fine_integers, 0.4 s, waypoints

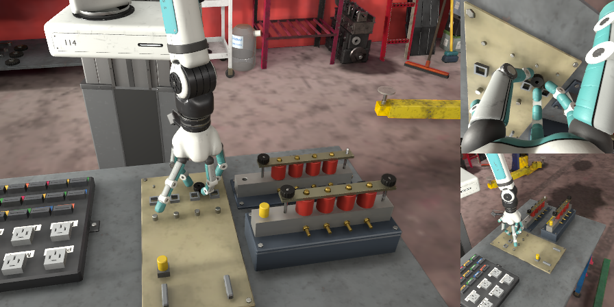R 357 258 888, 0 1 -100, 27 96 1, 30, tips 0 -23 147, 112 -36 129, 14 19 147, -13 19 146, -113 -37 129. Camera 1068 368 1477, -81 -5 -58, -6 100 1
35657,25826,88788,-4228,-31120,-82,3034,0,-2309,14676,11247,-3648,12943,1377,1891,14675,-1344,1869,14647,-11318,-3664,12876

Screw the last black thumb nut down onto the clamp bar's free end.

35653,25798,88394,-4365,-31110,70,788,0,-1860,14688,11292,-3655,12975,896,1136,14693,-970,1371,14658,-11255,-3682,12840
